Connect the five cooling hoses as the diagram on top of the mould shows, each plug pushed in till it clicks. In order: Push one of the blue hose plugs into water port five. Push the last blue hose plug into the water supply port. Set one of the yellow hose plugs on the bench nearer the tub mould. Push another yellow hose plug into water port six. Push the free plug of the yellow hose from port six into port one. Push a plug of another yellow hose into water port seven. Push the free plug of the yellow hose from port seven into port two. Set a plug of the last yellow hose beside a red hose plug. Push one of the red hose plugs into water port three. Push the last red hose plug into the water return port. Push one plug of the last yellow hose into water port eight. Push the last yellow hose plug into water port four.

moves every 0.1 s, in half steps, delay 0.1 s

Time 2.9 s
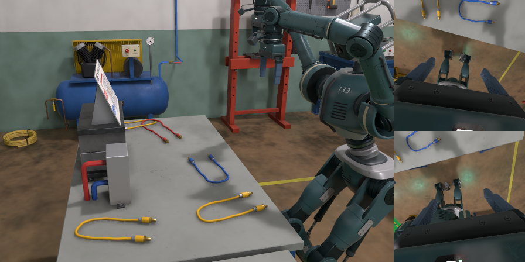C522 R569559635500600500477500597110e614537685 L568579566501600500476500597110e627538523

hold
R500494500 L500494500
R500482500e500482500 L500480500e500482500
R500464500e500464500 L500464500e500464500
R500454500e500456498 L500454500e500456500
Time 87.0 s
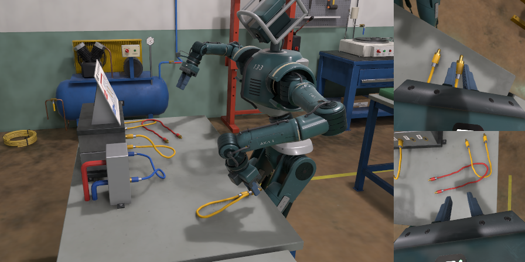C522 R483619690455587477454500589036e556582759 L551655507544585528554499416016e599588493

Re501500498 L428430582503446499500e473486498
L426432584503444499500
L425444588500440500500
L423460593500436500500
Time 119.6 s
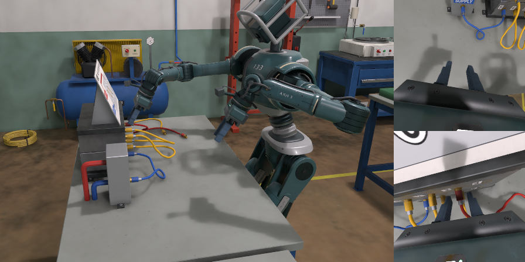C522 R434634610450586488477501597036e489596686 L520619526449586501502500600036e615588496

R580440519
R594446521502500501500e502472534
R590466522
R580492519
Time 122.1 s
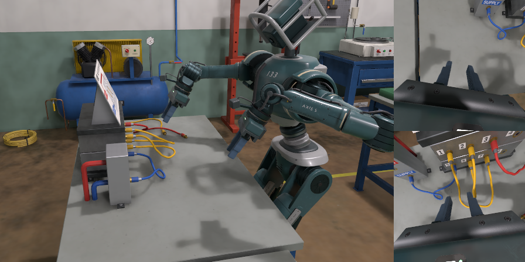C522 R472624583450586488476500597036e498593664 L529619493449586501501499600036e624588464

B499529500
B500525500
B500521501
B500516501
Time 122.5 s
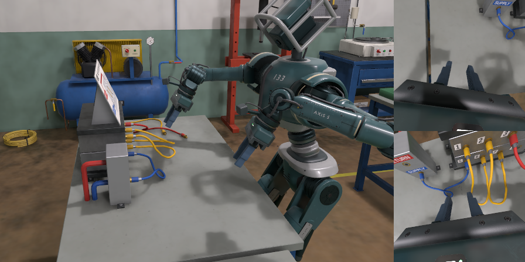C522 R476624571450586488476500597036e501593651 L533619481449586501501499600036e628588451

B500511500
B500506500
hold
hold
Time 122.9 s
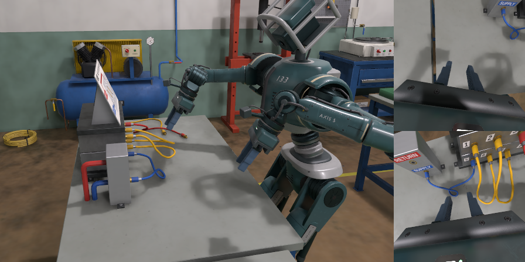C522 R477624565450586488476500597036e502593646 L534619475449586501501499600036e629588446

hold
hold
hold
R500506519500488500500
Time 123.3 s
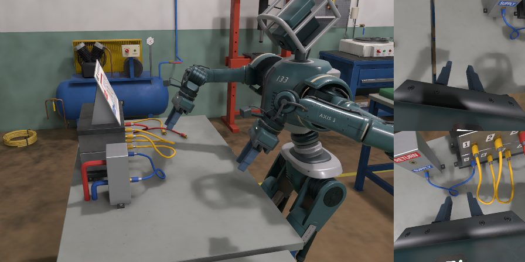C522 R477624565450586488476500597036e502593646 L534619475449586501501500600036e629588446

R502512540500476500500
R504518560500464500500
R506524573500454500500
R507528588501446498500
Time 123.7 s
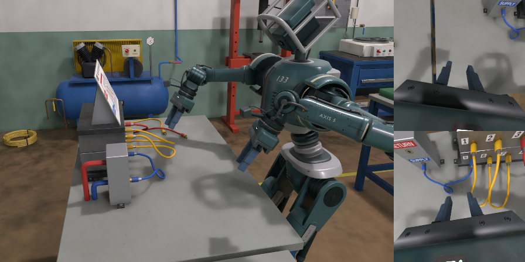C522 R478627575454586478456500590036e505595658 L534619475449586501501499600036e629588446

R508530599501438498500
R508532606500434500500
R509534608502434501500
R511534611502434501500
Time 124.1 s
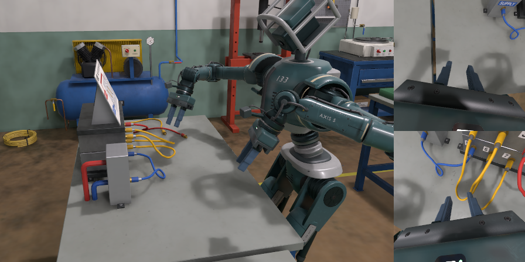C522 R480634597469586460421501561036e523596685 L534619475449586501501499600036e629588446

R511532611502434501500
R511532611502434501500
R511534611502432501500
R513534611502432501500
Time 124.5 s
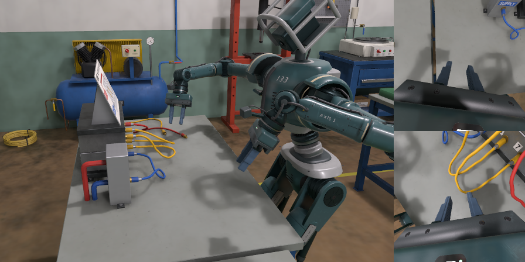C522 R482641621492587451401500517036e540593699 L534619475449586501501499600036e629588446

R514532614502434501500
R513532611502434501500
R512534607502436501500
R509536591502446501500
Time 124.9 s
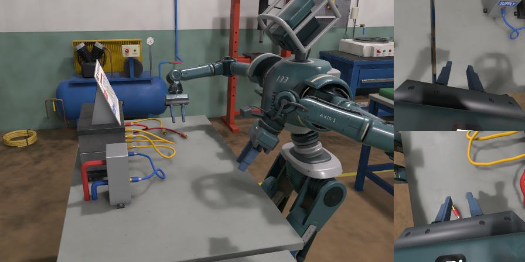C522 R484648646516587453405500469036e545593701 L534619475449586501501500600036e629588446

R506540571502458501500e487502494
R505542544501474503500e489502494
R500536519501488503500
R501524504
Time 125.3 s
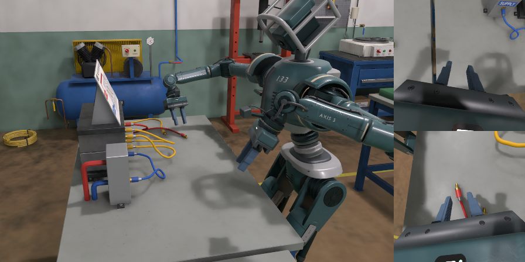C522 R486656659527587459416500445036e543594700 L534619475449586501501500600036e629588446

R500508500
hold
hold
R507514492
R514528483499500497500
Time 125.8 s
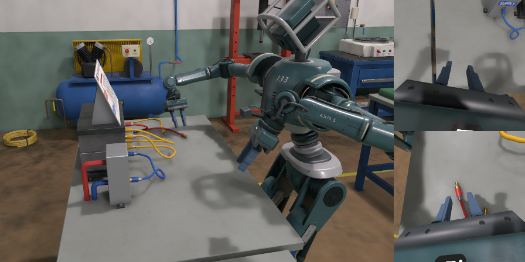C522 R486658659527587459417500444036e542595700 L534619475449586501501500600036e629588446

R517540480497498497500
R516542482
R510538489
R503528497
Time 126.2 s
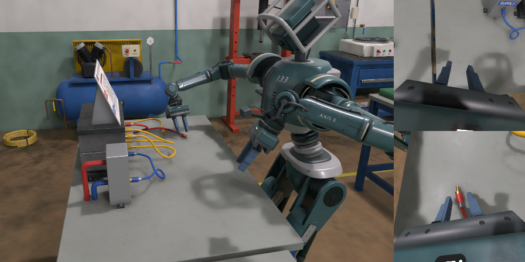C522 R489666656529586458417500444036e542596699 L534619475449586501501500600036e629588446

R500514500
R500504500
hold
R500500500500500500472
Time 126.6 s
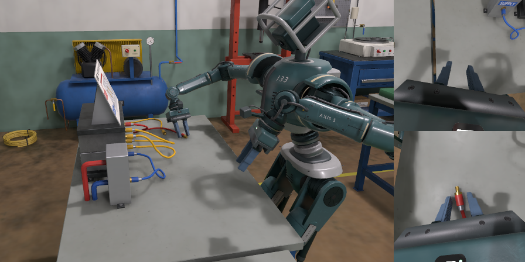C522 R489669655529586458417500444036e542597699 L534619475449586501501500600036e629588446

hold
hold
hold
hold
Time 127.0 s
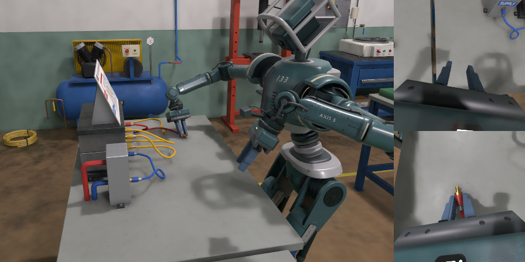C522 R489669655529586458417500444017e542597699 L534619475449586501501500600036e629588446

hold
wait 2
R500478500
R501452498
R499428496500502500500
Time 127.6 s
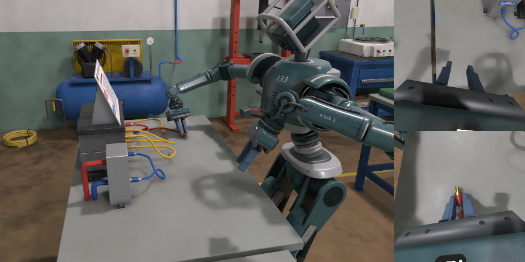C522 R489666655529586458417500444016e542597699 L534619475449586501501500600036e629588446

R498412493498504499500
R499396491498504499500
R499386485500506500500
R498384474500510500500
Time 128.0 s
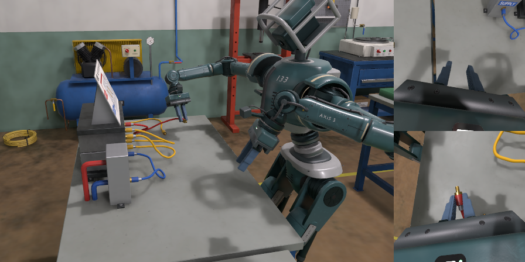C522 R489646653527586457416500446016e545592701 L534619475449586501501500600036e629588446

R494394458499516497500
R487428424499530497500
R480466393500544500500
R478490379500550500500e473500487
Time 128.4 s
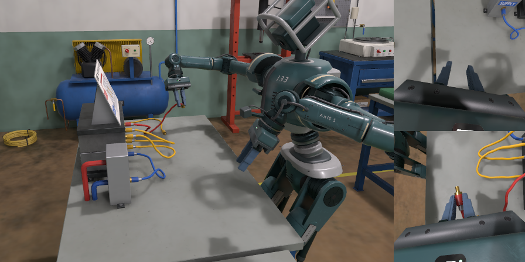C522 R487627640519586453408500462016e543590701 L534619475449586501501500600036e629588446

R477498377498552499500
R477500377498552499500
R477502377500552500500
R477500377500552500500
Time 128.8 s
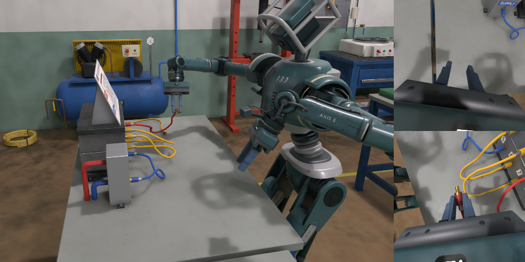C522 R482626614501586450400500499016e535591696 L534619475449586501501500600036e629589446

R476500379498554499500
R478502379498554499500
R478502379499552502500
R478502379500552500500e426496398
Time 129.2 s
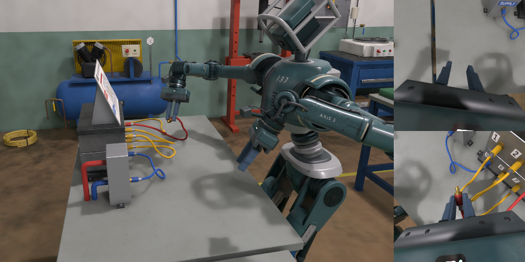C522 R478626588481586453407500538016e520594683 L534619475449586501501500600036e629588446

R477500381500552500500e431490388
R477502383500552500500e441492378
R479504384500552500500e451496365
R480512384500552500500e464494358
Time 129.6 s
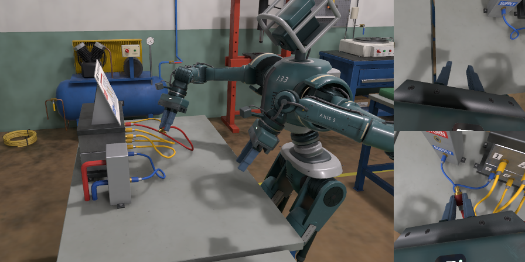C522 R473626562465586464428500570016e506593659 L534619475449586501501500600036e629588446

R480520384500552500500
R481528389500552500500
R479532395500548500500
R473534414500538500500
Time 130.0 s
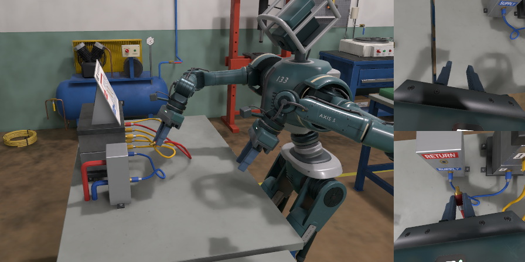C522 R469631537454586479459500591016e501592627 L534619475449586501501500600036e629589446

R466532435500528500500
R462530461500516500500
R464524480500508500500
R477514495
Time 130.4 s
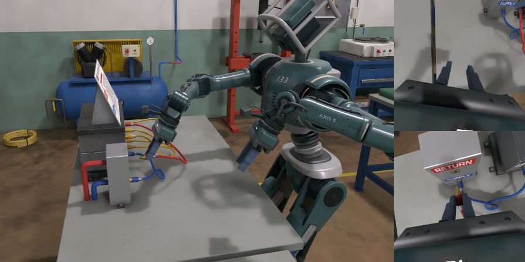C522 R462637524451586488476500597016e505594605 L534619475449586501501500600036e629589446

hold
hold
hold
R484500499501500503500
R469500498
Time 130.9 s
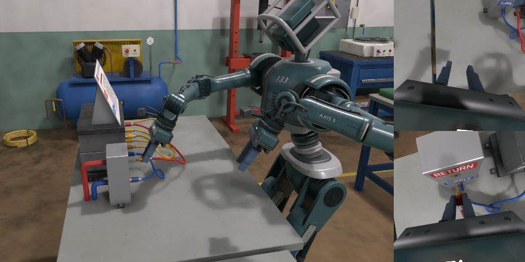C522 R460638524451586488477500597016e506594603 L534619475449586501501500600036e629589446

R471498499499500502500
R480498498
R484500497
R487500496
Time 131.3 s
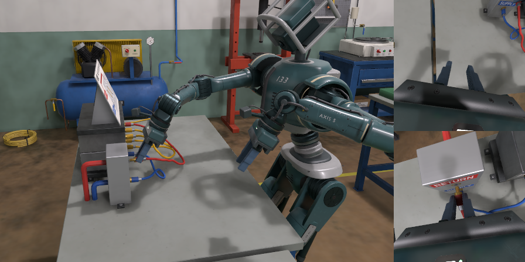C522 R454638523450586488477500597016e507594601 L534619475449586501501500600036e629589446

R487500496
R484500497
R480500496
R477500495
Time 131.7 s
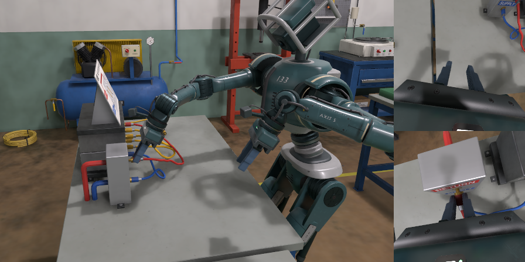C522 R452638523450586488477500597016e508594599 L534619476449586501501500600036e629589446

R475502494
R470502495
R468502494
R472502495
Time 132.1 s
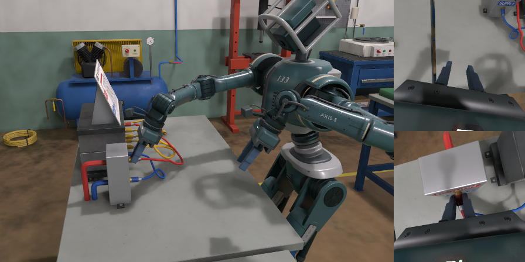C522 R450637522451587489477499597016e509593596 L535618476449586501501500600036e629589446

hold
hold
R482502496
R492502499e491494516
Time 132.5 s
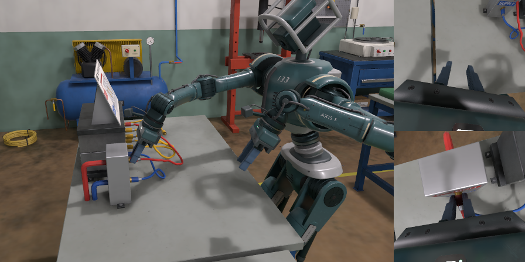C522 R450637522452587489477499597016e510593595 L535618476449586501501500600036e629589446

R502500501e489496520
R508500502
R508500502
R508500502
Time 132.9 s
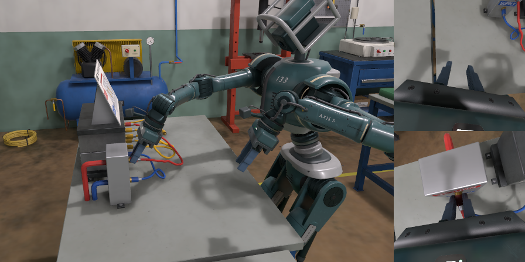C522 R450638522450586488477500597016e508593598 L534619475450586501501499600036e629589446

hold
hold
R498500499
R492500498501500498520
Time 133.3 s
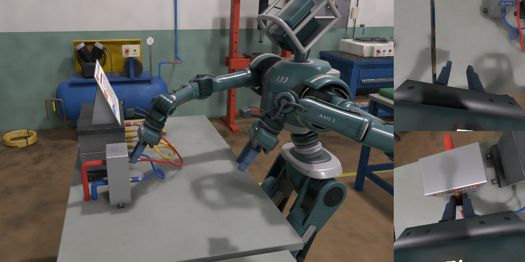C522 R450638522449585488476500597016e507593599 L534619475449586501501499600036e629589446

hold
R502502501
R508500502
R509498505
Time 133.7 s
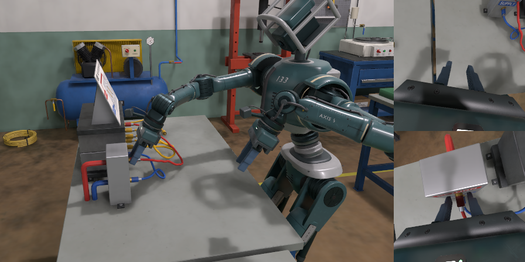C522 R450638522450586488476500597036e508593597 L534619475449586501501500600036e629589446

R517482506
R526464510500498500500
R527450526500494500500
R523450545500486500500
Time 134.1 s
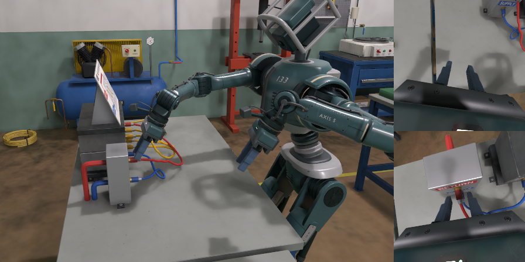C522 R454632524450586487475500597036e506591601 L534619475449586501501499600036e629589446

R513466576500476500500
R505486602501466498500e474500632
R501498616501462498500
R503500616501462498500
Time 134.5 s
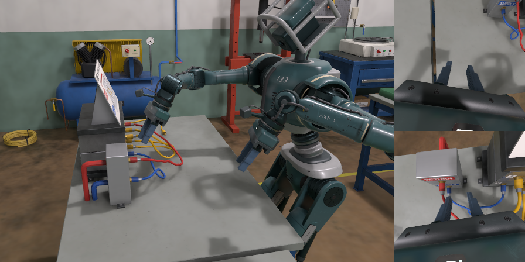C522 R457626542453586478457500590036e501590623 L534619475449586501501499600036e629589446

R504502617501460498500
R502502618500460500500
R502502618500460500500
R504500617503462499500e544502611
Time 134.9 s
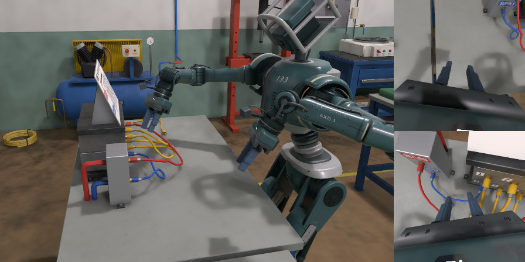C522 R457626567462586465432500574036e503593652 L534619475449586501501499600036e629588446

R504500617503462499500e548494599
R504502617500460500500
R504502617500460500500
R504500617502462501500
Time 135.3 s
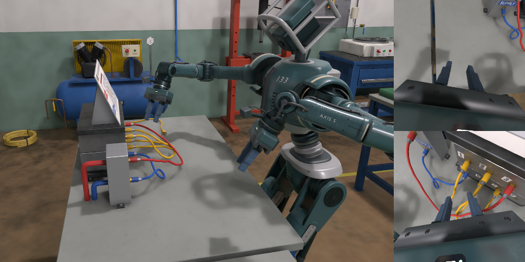C522 R458627593474586456414500551036e514594675 L534619475449586501501499600036e629589446

R504500619503462499500
R504500617502460501500
R506502619502460501500
R506506618502460501500
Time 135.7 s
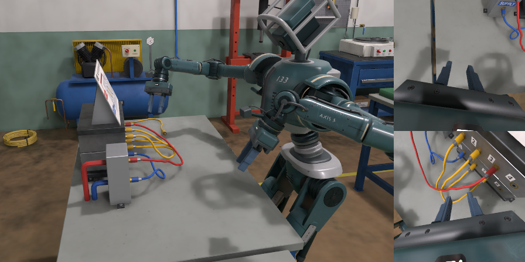C522 R459626619488587451403500524036e525594688 L534619475449586501501499600036e629589446

R505520615502462501500e523494520
R504536611502464501500e515496513
R504554604502466501500
R504568598502468501500
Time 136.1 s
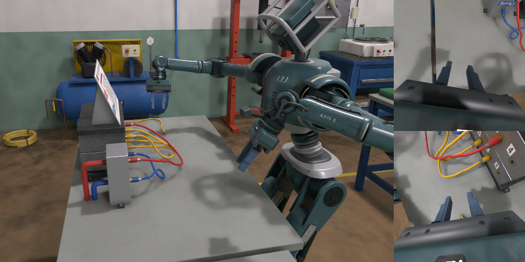C522 R460632644502587450400500497036e531593692 L534619475449586501501500600036e629588446

R504572594502468501500
R503572587502470501500
R502568572502476501500
R503562556502482501500
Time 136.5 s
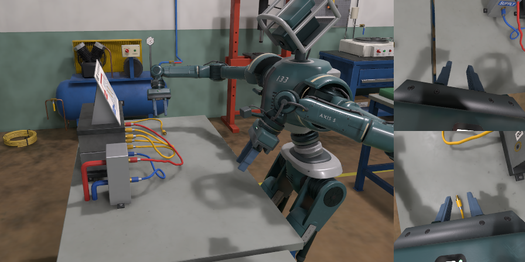C522 R461647664513587452403500475036e530597691 L534619475449586501501500600036e629588446

R502552532502490501500
R500542515501496503500
R499524504
R499508502500500500500
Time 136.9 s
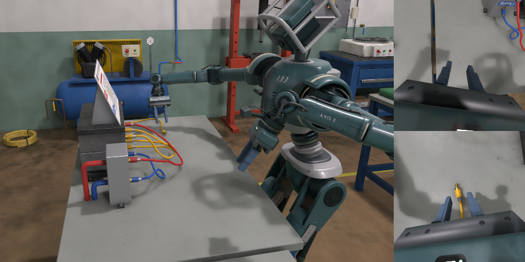C522 R462658670516587454405500468036e527600688 L534619475449586501501500600036e629588446

hold
hold
R506512489
R510528482498498499500
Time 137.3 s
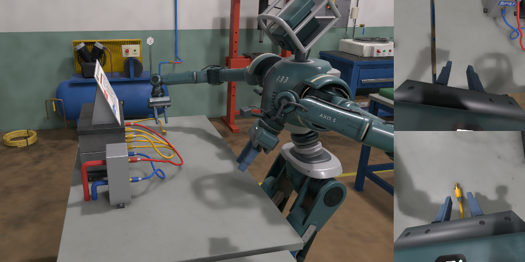C522 R461658670516587454405500468036e527601688 L534619475449586501501500600036e629588446

R512540481496498499500
R510542482
R506536489498500499500
R504526495e497504497
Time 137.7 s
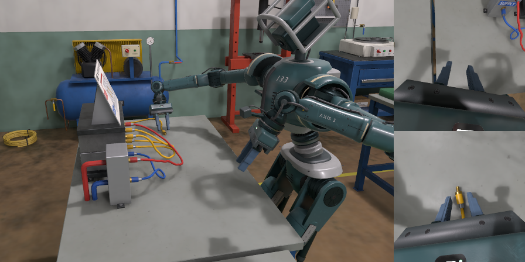C522 R464667666517586452406500467036e528604688 L534619475449586501501500600036e629588446

R503514499
R500504500
hold
R500500500500500500472
hold
